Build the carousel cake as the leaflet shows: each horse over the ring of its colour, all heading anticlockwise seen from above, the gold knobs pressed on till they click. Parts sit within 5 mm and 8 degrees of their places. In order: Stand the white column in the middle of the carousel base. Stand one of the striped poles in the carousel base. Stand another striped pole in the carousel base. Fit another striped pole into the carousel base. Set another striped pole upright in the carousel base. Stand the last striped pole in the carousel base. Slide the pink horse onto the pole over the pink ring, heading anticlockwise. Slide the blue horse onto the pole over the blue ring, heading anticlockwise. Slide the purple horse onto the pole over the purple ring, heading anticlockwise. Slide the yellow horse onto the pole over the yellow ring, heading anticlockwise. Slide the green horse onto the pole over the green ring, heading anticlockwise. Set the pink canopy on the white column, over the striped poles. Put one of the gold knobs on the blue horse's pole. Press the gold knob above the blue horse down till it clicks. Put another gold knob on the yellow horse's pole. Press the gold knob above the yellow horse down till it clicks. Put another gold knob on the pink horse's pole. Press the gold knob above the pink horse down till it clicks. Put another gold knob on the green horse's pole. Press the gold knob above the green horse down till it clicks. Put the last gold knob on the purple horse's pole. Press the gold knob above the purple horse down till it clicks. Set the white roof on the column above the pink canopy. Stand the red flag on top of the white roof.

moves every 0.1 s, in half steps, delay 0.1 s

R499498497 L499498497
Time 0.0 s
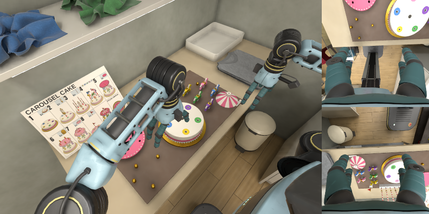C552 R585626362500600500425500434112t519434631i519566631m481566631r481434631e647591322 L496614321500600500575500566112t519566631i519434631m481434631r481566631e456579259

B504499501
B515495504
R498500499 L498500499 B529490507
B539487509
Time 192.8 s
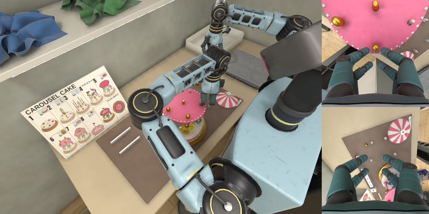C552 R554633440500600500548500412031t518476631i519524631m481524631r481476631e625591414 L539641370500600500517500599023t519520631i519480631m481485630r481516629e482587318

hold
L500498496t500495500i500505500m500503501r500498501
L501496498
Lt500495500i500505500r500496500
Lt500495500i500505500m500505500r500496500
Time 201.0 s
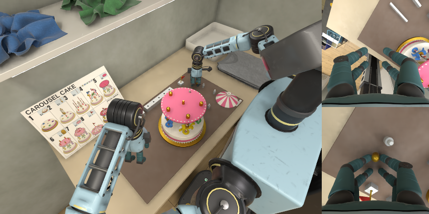C552 R541694451500600500499500400016t518484632i519517631m481514631r481487631e602603421 L471633310500600500517500599032t519524631i519476631m481476631r481524631e456596237

Rt500509496i500487495m500490495r500511495
hold
Rt500509497i500487495m500492497r500507497
Rm500495498
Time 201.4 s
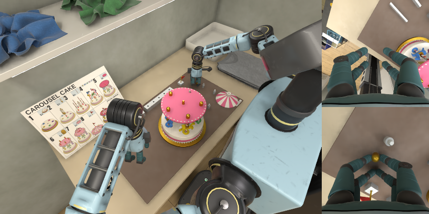C552 R541694452500600500499500400013t518486630i519515631m481507628r481494628e602603421 L471633310500600500517500599032t519524631i519476631m481476631r481524631e456596237

R501496498
R501480498
R501460498500496500500
R498428492500488500500
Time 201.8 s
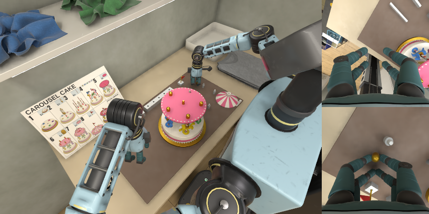C552 R541692452500600500499500400012t518486631i519515631m481507628r481494628e602603421 L471633310500600500517500599032t519524631i519476631m481476631r481524631e456596237

R498402482500478500500
R493384467500468500500
R487380454500460500500
R482386436501454498500
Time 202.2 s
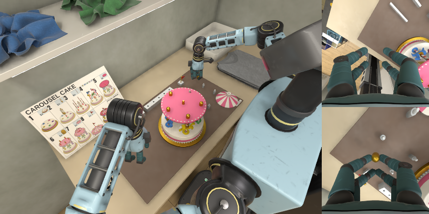C552 R540673447500600500516500401012t518486631i519515631m481507628r481494628e609597420 L471633310500600500517500599032t519524631i519476631m481476631r481524631e456596237

R474394422500452500500
R472406408498448499500e499470497
R468418398498446499500e489468498
R466428390499444497500
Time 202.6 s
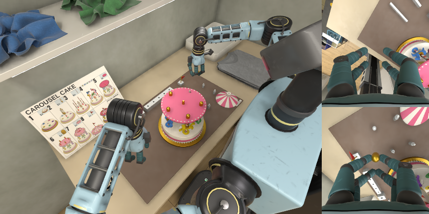C552 R536658435499600501541501409012t518486631i519515631m481507628r481494628e611593419 L471633310500600500517500599032t519524631i519476631m481476631r481524631e456596237

R465438385498444499500
R464444382498446499500
R464448379498448499500
R462450378498452499500
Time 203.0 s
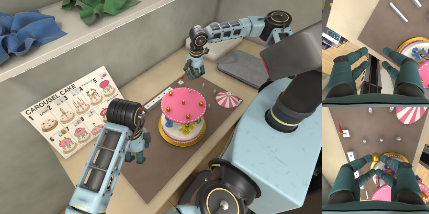C552 R530647415500600501568501427012t518486631i519515631m481507628r481494628e607588419 L471633310500600500517500599032t519524631i519476631m481476631r481524631e456596237

R462452378498456499500e438462496
R464458382497462501500e436462492
R468466391497468501500
R477484414497480501500 L501498498
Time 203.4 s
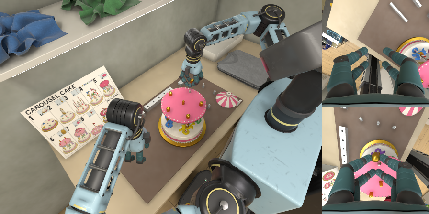C552 R523639395500600501585501447012t518486631i519515631m481507628r481494628e597582418 L471633310500600500517500599032t519524631i519476631m481476631r481524631e456596237

R484502440497488501500
R492512468
R497514486
hold
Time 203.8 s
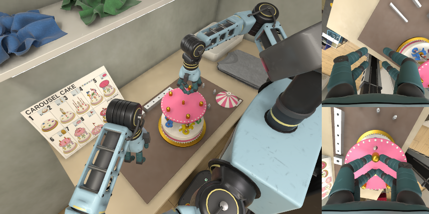C552 R520638385500600501588501453012t518486631i519515631m481507628r481494628e590579417 L471633310500600500517500599032t519524631i519476631m481476631r481524631e456596237

hold
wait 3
R503500499
R504500500
hold
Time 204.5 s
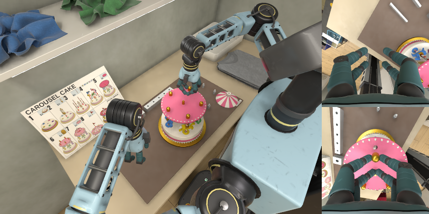C552 R520639385500600500588500453012t518486631i519515631m481507628r481494628e589580417 L471633310500600500517500599032t519524631i519476631m481476631r481524631e456596237

hold
hold
R505504508497500501500
R508510517495500504500
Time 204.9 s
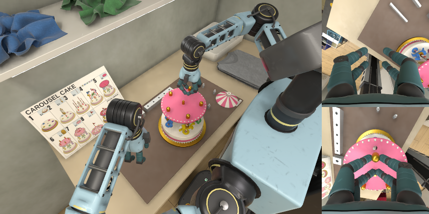C552 R520639385499600500589500453012t518486631i519515631m481507628r481494628e590580417 L471633310500600500517500599032t519524631i519476631m481476631r481524631e456596237

R510516518495500504500
R509518515495500504500
R505518508
R503518502
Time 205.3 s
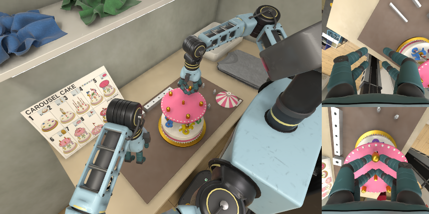C552 R521642388497600497588501453012t518486631i519515631m481507628r481494628e593582418 L471633310500600500517500599032t519524631i519476631m481476631r481524631e456596237

R501516498
R501514498
hold
R503504499
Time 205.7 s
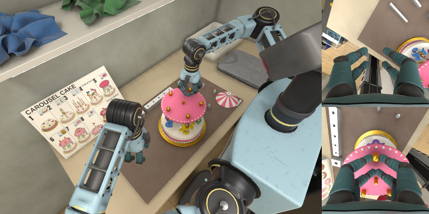C552 R521645388497600496588501453012t518486631i519515631m481507628r481494628e593584419 L471633310500600500517500599032t519524631i519476631m481476631r481524631e456596237

hold
hold
hold
R501498498t500504499i500493498m500498499r500502499
R501494498t500501500i500499500m500501500r500501500
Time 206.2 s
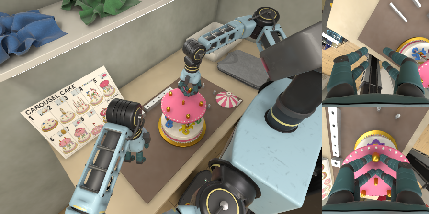C552 R521645388497600497588501453012t518486631i519515631m481507628r481494628e594584419 L471633310500600500517500599032t519524631i519476631m481476631r481524631e456596237

R503484499t500498500i500502500m500502500r500498500
R503474499503500499500t500496500i500504500m500504500r500496500
R504472498505500496500t500496499i500504499m500504500r500495500
R502478497506500494500t500497500i500503500
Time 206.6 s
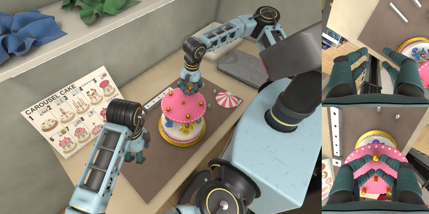C552 R522643388498600497588501453018t518483631i519518631m481510628r481492628e594583419 L471633310500600500517500599032t519524631i519476631m481476631r481524631e456596237

Rt500498500i500501500m500506502r500493502
Rm500507502r500492502
Rt500499500m500507502r500493502
Rr500495501
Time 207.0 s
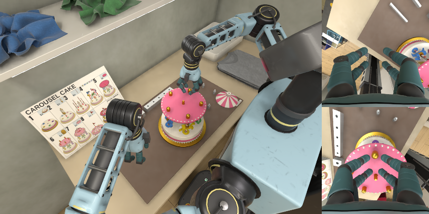C552 R521641388500600500588500453023t518481631i519520631m481516630r481485629e592582418 L471633310500600500517500599032t519524631i519476631m481476631r481524631e456596237

Rm500503501r500497501
R502498497t500504500i500496500m500497501r500502501
R499496497m500497501
R498496496t500504500i500496500m500496500
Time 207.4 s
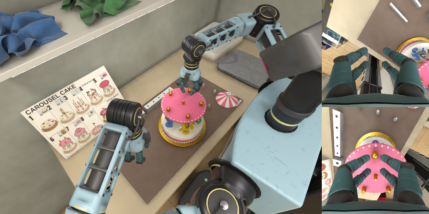C552 R522641388500600499588500453020t518482631i519518631m481518631r481482631e592581418 L471633310500600500517500599032t519524631i519476631m481476631r481524631e456596237

Rt500504500i500496500m500495500r500504500
R499500497t500504500i500496500m500495500r500504500
Rt500504500i500496500r500504500
Rt500504500i500496500m500495500r500504500
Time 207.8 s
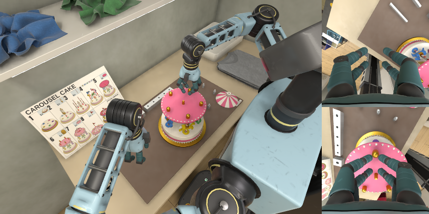C552 R521640387500600500589500453010t518487631i519514631m481513631r481486631e591581418 L471633310500600500517500599032t519524631i519476631m481476631r481524631e456596237

Rt500504500i500496500m500495500r500504500
Rt500504500i500496500m500495500r500504500
Rt500504500i500496500m500495500r500504500
Rt500504500i500496500m500496500r500504500
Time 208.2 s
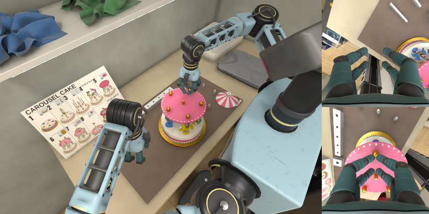C552 R521640387500600499588500453001t518492631i519509631m481508631r481491631e591581418 L471633310500600500517500599032t519524631i519476631m481476631r481524631e456596237

Rt500504500i500496500r500504500
Rt500503499i500495498m500494498r500506498
Rt500513494i500480490m500480489r500520490
Rt500508496i500487494m500486493r500513494
R503502499t500503499i500495498m500494498r500505498
R504504500t500502499i500496498m500495498r500504498
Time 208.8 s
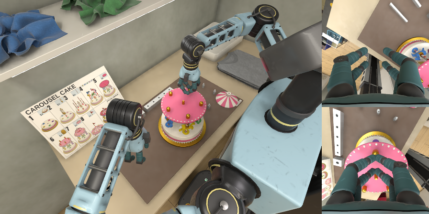C552 R521640387500600499588500453000t518495631i519506631m481505631r481494631e591581418 L471633310500600500517500599032t519524631i519476631m481476631r481524631e456596237

R504508500t500502499i500496498m500495498r500504498
R503512499
R501516498i500496498
R501520498t500512494i500480489m500480488r500520489
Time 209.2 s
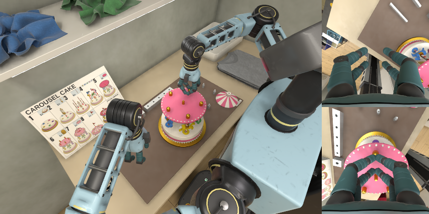C552 R521642387500600500588500453000t518495630i519507631m481505631r481493631e591582418 L471633310500600500517500599032t519524631i519476631m481476631r481524631e456596237

R502524501t500520487i500468477m500468476r500532477
R502526501t500516491i500472483m500473482r500527483
R502526504t500513494i500478488m500479488r500521488
R502526504t500510496i500483492m500484492r500515492
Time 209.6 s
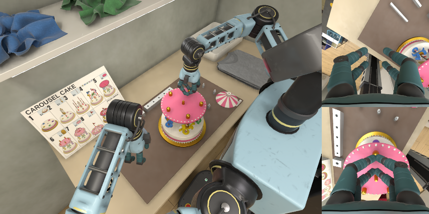C552 R521642387500600501588501453000t518495629i519507630m481504630r481494630e591582418 L471633309500600500517500599032t519524631i519476631m481476631r481524631e456596237

Rt500505499i500490496m500491496r500509496
R506526502i500491497m500492496r500508497
R506520502e506502502
R509514501
